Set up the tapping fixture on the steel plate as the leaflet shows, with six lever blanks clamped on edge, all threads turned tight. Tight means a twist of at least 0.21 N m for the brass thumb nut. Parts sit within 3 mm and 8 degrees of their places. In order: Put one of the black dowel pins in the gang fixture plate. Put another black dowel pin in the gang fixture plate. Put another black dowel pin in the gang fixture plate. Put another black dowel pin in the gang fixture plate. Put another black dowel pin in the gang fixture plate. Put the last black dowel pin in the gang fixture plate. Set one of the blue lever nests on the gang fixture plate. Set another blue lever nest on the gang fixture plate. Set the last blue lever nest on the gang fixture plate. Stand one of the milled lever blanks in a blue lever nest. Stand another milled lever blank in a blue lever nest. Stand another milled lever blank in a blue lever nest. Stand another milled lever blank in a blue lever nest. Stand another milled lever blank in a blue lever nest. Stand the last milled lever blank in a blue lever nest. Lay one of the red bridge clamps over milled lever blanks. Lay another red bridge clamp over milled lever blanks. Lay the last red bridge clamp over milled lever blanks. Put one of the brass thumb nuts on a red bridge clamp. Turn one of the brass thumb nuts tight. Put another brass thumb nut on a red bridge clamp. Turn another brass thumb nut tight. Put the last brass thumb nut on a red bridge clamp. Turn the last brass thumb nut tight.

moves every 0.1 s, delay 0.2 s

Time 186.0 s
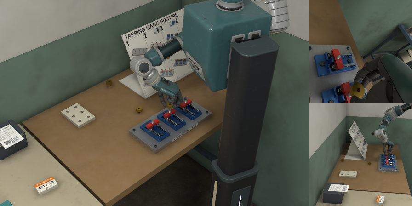C539 R517767578505600500600495496022t515528624i524565625m506565625r490543556l478542550e558695608

R500500499
hold
R499501498499500500500
R499501498
R499502498499500500500
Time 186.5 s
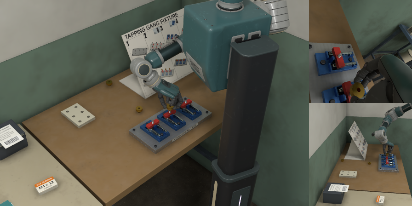C539 R517768578505600500600495496022t515528624i524565625m506565625r490543556l478542550e559696607

R500502498
R500505499
R500506499e502507495
R500505499e502507495
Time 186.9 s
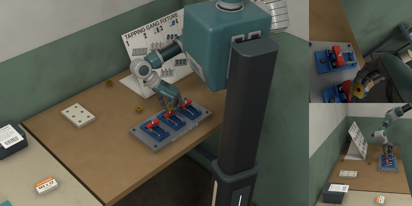C539 R517769577505600498600495496022t515528624i524565625m506565625r490543556l478542550e558697607

hold
hold
R500501499500518500500t503517495i498490497e504496506
R500501500500537500500t503518495m500493498
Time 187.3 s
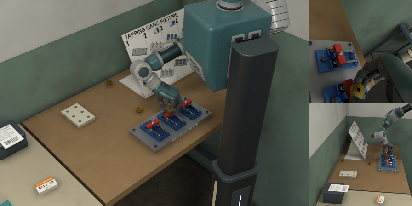C539 R517771577505600498600495496022t515528624i524565625m506565625r490543556l478542550e559698605

R500501500499552500500i498489497e528507508
R500501500499558501500
R500501500500562501500
R500501500500563501500
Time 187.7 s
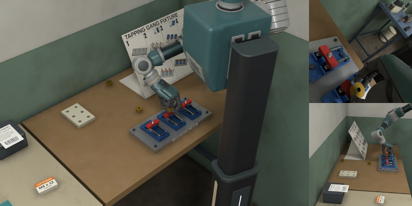C539 R517771577504600496589494456021t515528624i524565625m506565625r490543556l478542550e564699608

R500500500500563501500t502516496i498489497m500494498
R500500500500563501500
R500500500500563501500
R500500500499563501500t502514496i498490497
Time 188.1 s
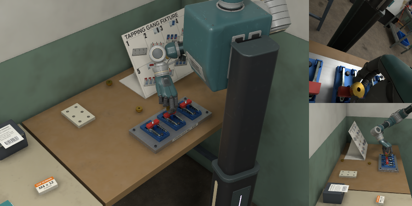C539 R517771577500600495525495403022t515529624i524565625m506565625r490543556l478542550e586705609

R500500500499561501500t502513496m501495498
R500500500500560501500i499491497
R499500500500558501500t501512497
R499500499500555502500t501513496i498490497e536523454
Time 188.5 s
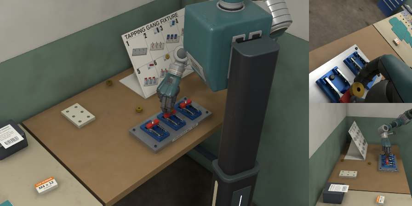C539 R518771577496600497443495418022t515528624i523565625m506565625r490543556l478542550e610710602

R499500499500553501500t501515496i498489497m499494498
R499500499501553501500t501516495
R499500500501555501500t502517495m499493498
R499500500501558501500m500494498
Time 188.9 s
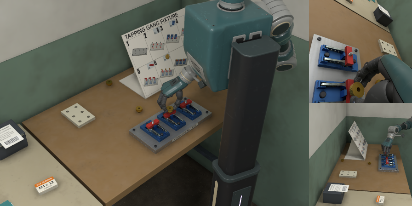C539 R517771577495600500402495482022t515528624i524565625m507565625r490543556l478542550e625719585

R499500501501561500500
R499500501501562499500t501517495e457519407
R499501501501562499500e446510422
R499501502501562500500t501516495i498490497m500495498
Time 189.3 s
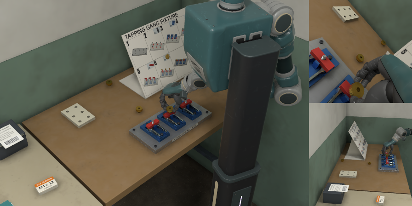C539 R517771577496600504419495558022t516528624i524565625m506564625r490543556l478542550e621732549

R499501502500562500500e437501462
R499502501500562500500e441503503
R499502502500560499500t501509498i499494499m500497499e447505530
R500502502500554499500t500501500i500499500m500499500e452502533
